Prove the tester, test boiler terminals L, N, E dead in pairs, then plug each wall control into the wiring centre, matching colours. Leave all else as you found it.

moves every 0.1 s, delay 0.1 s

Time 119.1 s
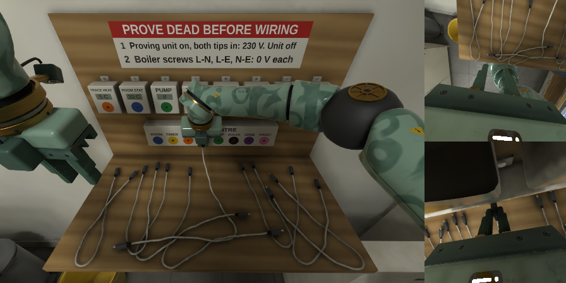C539 R493596367500592539600500500012e552533307 L446559299501599514600500491032e378510266 E500539

R502499505502500500500
R502499501500500500516e504502501
R502499500
hold
hold
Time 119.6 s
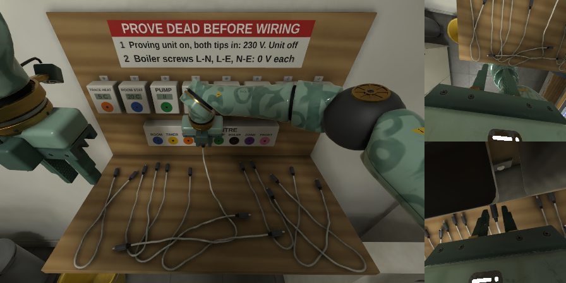C539 R493596366500592538600500499028e553533306 L446560299501599514600500491032e378509264 E500539

R499497497 L502502502501499500500
R499488490 L513516518506497500500
R502478481500499500504 L525531535512495500500
R511473473499499500500 L531537542515495500500
R520473467497499500500 L532538544516495499500
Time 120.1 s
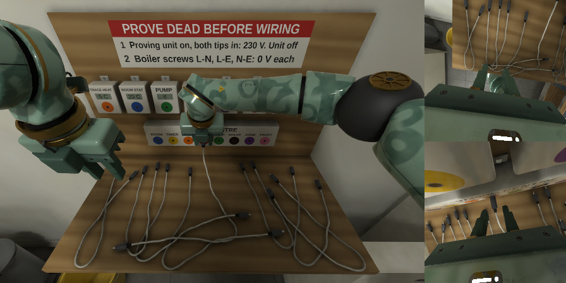C539 R494589361499592539600500501032e556529306 L453568309500597525600501496032e382510272 E500539

R530475461496499500500 L532538544516495499500
R538479459494499500500 L532538542516495500500
R542480457494498500500 L532538543517495500500
R543480457494498499500 L532537542516495500500
R542480457493499499500 L529537541515495501500
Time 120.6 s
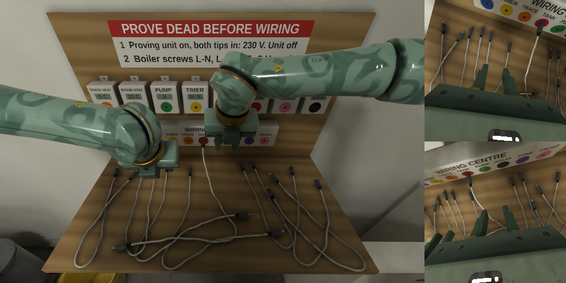C539 R512577340498595532600501503032e578517301 L470589333497586551600500505032e400519292 E500539

R542480457493499499500 L526537539515496501500
R542481457494498499500 L519535533511497500500
R542480457494498499500 L511535527506498500500
R541480457493498499500 L504533521503500500500
R542480457493498499500 L500530517
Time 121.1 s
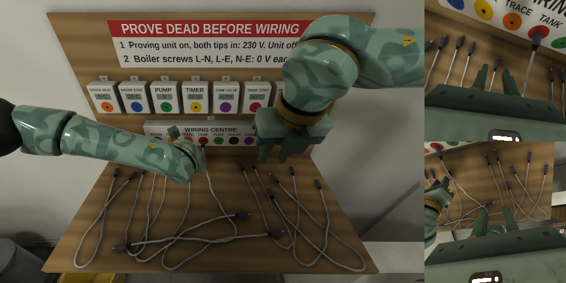C539 R534567318498597523600500506032e603511288 L480608351492576565599500511032e419535304 E500539

R542480456494498499500 L499518510
R539481459494499499500 L500506503
R524488474
hold
hold
